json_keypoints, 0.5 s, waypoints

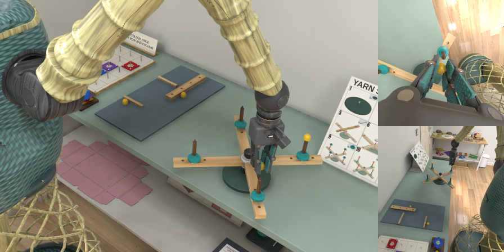R 442 -624 199, -1 1 -100, -83 56 1, 17. Base. Camera -489 -1147 1109, 61 52 -60, 66 -75 2
{"arm": {"points": [443.0, -624.8, 319.3, 457.9, -634.5, 199.1, 426.8, -613.8, 199.4]}, "base": [0.0, 0.0, 0.000]}

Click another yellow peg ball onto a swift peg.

{"arm": {"points": [442.3, -626.5, 317.9, 449.8, -632.0, 197.9, 433.1, -620.9, 198.0]}}
